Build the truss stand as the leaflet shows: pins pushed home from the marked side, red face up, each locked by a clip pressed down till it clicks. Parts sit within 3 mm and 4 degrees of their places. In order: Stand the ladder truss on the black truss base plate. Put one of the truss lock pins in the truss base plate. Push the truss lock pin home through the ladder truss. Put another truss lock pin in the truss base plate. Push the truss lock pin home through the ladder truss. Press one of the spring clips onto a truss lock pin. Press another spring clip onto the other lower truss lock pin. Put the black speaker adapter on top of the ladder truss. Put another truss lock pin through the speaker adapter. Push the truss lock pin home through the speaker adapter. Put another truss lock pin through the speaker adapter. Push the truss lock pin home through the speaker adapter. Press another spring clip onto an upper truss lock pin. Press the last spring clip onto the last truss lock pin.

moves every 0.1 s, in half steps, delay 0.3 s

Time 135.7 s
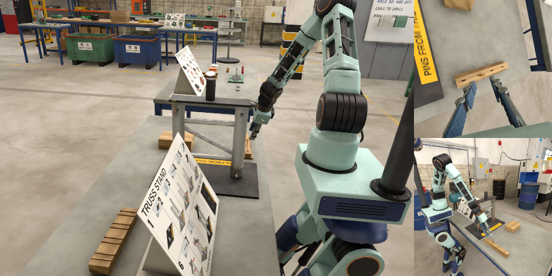C526 R558639569490586551505449586040e600504505

hold
hold
hold
R499512508500500500494
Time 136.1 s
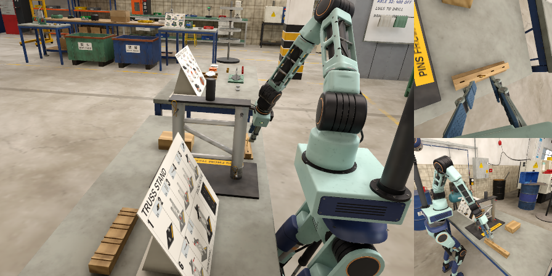C526 R557642570490585551505449586040e600507507

R496524515
R494532519
R494532519
R498524514
R499514508500498500500
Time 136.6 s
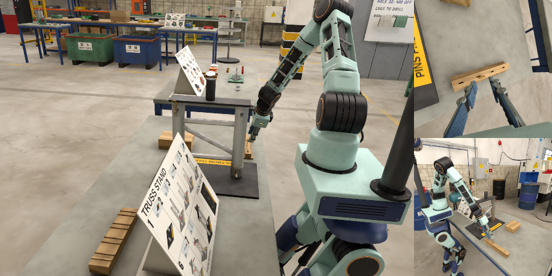C526 R557644572490585551505449586034e600509509

hold
R500502500
hold
R500500500500500500466
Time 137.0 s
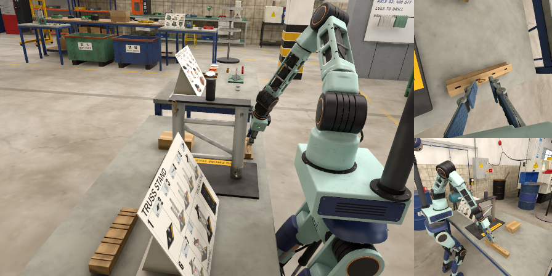C526 R556649575489585551504449586034e600514513

hold
hold
hold
hold
hold
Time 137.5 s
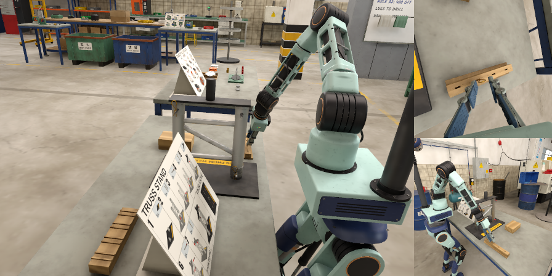C526 R556650575489585551504449586027e600515514

R500488500
R500462500
R499436498500504500500
R497418492498512501500
